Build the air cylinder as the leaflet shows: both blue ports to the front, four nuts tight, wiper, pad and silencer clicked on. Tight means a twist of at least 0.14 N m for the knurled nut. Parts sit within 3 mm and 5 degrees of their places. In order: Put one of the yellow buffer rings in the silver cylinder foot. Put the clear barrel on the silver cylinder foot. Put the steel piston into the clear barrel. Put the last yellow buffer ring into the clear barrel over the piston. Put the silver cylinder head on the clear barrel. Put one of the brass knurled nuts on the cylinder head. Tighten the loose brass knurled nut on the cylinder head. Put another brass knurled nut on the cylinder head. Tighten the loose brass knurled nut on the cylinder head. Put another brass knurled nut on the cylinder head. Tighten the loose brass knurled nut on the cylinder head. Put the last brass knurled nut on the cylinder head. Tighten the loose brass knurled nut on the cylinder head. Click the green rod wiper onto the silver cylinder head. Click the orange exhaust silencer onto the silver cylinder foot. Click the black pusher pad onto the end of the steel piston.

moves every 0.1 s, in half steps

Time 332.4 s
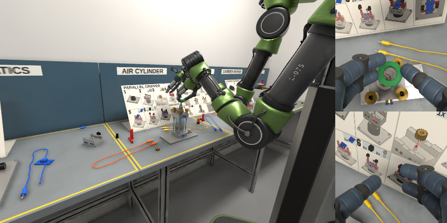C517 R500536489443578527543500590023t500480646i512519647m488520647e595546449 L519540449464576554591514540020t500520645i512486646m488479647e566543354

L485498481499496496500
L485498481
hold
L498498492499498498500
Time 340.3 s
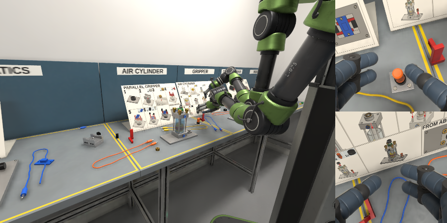C517 R578554537479580556594501534023t500480646i512519647m488520647e613548434 L557573495453559566588530537032t500525645i512476646m488476646e579540366

L507526496502504501500
L503508497
hold
hold
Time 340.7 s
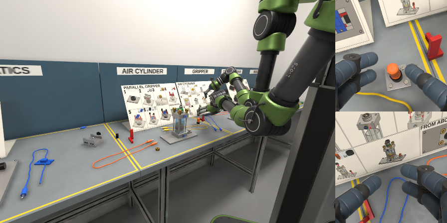C517 R578554537480580556594500534023t500480646i512519647m488520647e613548435 L558577495454558567589530535032t500525645i512476646m488476646e579541366

hold
L493518506
L487538514
L483552519502500499500
L484550519
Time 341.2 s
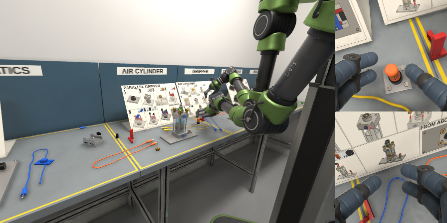C517 R578554537480580556594500534023t500480646i512519647m488520647e613548435 L557581497454558567589530535032t500525645i512476646m488476646e579540368

L489534511
hold
hold
hold
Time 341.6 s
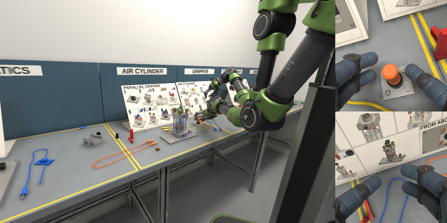C517 R578554537480580556594500534023t500480646i512519647m488520647e613548435 L555586499454557568589529536032t500525645i512476646m488476646e578539370

hold
hold
Lt500492500i500508500m500508500
Lt500488500i500511500m500511500
Lt500488500i500511500m500511500
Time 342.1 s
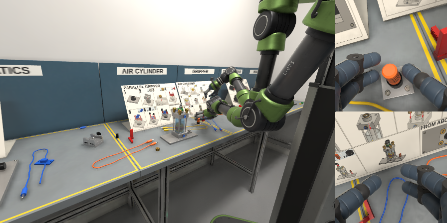C517 R578554537480580556594500534023t500480646i512519647m488520647e613548435 L555586499454557568589529536020t500519646i512482647m488481646e578539370

Lt500497499i500502499m500502499
Lt500492497i500506498m500506498
Lt500485493i500511496m500513495
Lt500481491i500514495m500516494
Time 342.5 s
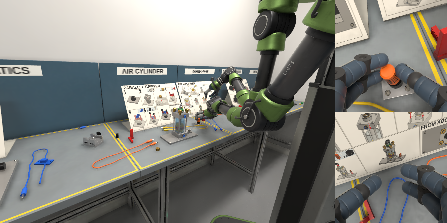C517 R578554537480580556594500534023t500480646i512519647m488520647e613548435 L555586499454557568589529536008t500512644i512490645m488484646e578539370

Lt500484492m500518493
Lt500484492m500520492
Lt500490496i500501500m500517494
L501488498t500491497i500499501m500516495
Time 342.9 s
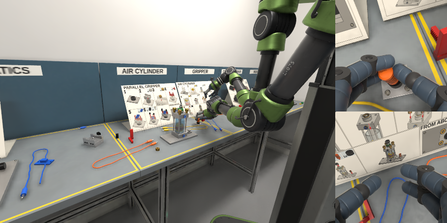C517 R578554537480580556594500534023t500480646i512519647m488520647e613548435 L555586499454557568589529536004t500510643i512495643m488484646e578539370

L501470498
L501456498t500491496i500499500m500516494
L501448498t500492496i500499500m500515494
L501456498t500493497i500498500
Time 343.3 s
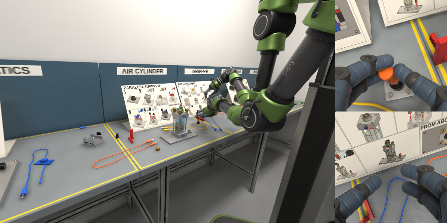C517 R578554537480580556594500534023t500480646i512519647m488520647e613548435 L555581499454557568589529536004t500511644i512494644m488484647e578539369

Li500498501
Lm500514495
hold
L502496499501500502500m500514494
